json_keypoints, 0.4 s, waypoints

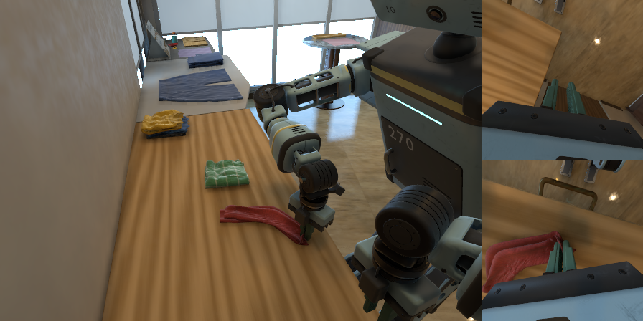R 363 -20 815, 3 -6 -100, -46 89 -6, 4. L 389 291 962, 1 0 -100, -17 99 0, 18. Base. Camera 652 506 1445, -18 -82 -55, -97 24 -4
{"right": {"points": [359.9, -13.0, 935.1, 368.9, -30.5, 816.1, 357.9, -9.2, 814.6]}, "left": {"points": [388.1, 290.4, 1082.3, 385.8, 309.6, 962.3, 392.4, 271.6, 962.3]}, "base": [0.0, 0.0, 0.000]}

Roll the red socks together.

{"right": {"points": [361.3, -14.9, 937.4, 369.1, -30.5, 818.1, 358.2, -9.3, 817.0]}, "left": {"points": [388.4, 290.4, 1082.2, 386.0, 309.5, 962.2, 392.6, 271.6, 962.2]}, "base": [0.0, 0.1, 0.000]}
